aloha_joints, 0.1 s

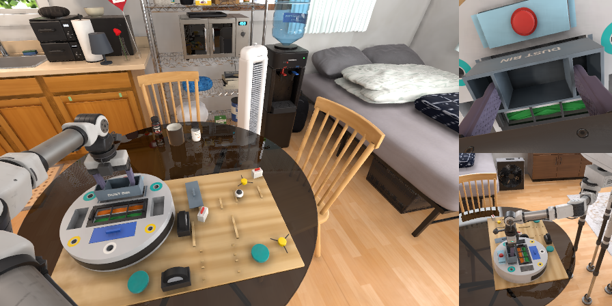R joints -45 104 106 70 71 80 -11, 855 127 135, 0 0 -100, -18 -98 0, 81. Torso joints 591. Base. Camera 250 -32 655, 73 -30 -61, -37 -93 0
[-0.792, 1.815, 1.850, 1.230, 1.241, 1.399, -0.194, 0.73, 0.591, 0.000, 0.000, 0.000]

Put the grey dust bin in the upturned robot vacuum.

[-0.793, 1.813, 1.851, 1.234, 1.242, 1.396, -0.196, 0.64, 0.591, 0.000, 0.000, 0.000]
